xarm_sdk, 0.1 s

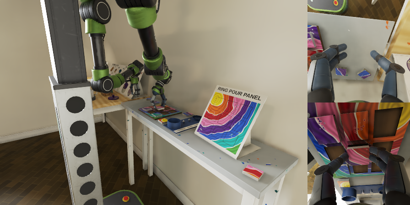R 462 177 41, 1 -6 -100, 100 -1 2, 47, tips 0 -33 145, 12 32 147, -12 32 147. L 393 421 88, 0 -1 -100, 1 100 -1, 56, tips 0 37 145, 12 -36 146, -12 -36 146. Base. Camera -198 -737 420, 53 79 -30, 83 -56 0
right.set_servo_cartesian([462.1, 177.3, 40.8, 179.1, 3.6, 89.4])
right.set_gripper_position(318)
right.move_thumb(0.0, -32.5, 145.3)
right.move_index(11.5, 31.9, 146.9)
right.move_middle(-11.5, 31.7, 146.9)
left.set_servo_cartesian([393.2, 420.7, 87.7, -179.7, -0.1, 179.3])
left.set_gripper_position(377)
left.move_thumb(0.0, 37.0, 145.5)
left.move_index(11.5, -36.0, 146.4)
left.move_middle(-11.5, -35.9, 146.3)
base.move(0.0, 0.0, 0.0)

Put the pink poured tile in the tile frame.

right.set_servo_cartesian([462.4, 177.5, 35.9, 178.7, 3.8, 89.4])
right.set_gripper_position(221)
right.move_thumb(0.0, -23.1, 143.5)
right.move_index(11.5, 24.4, 145.7)
right.move_middle(-11.5, 23.4, 145.4)
left.set_servo_cartesian([393.1, 420.7, 87.3, -179.7, -0.1, 179.3])
left.set_gripper_position(376)
left.move_index(11.5, -36.3, 146.4)
left.move_middle(-11.5, -36.2, 146.3)
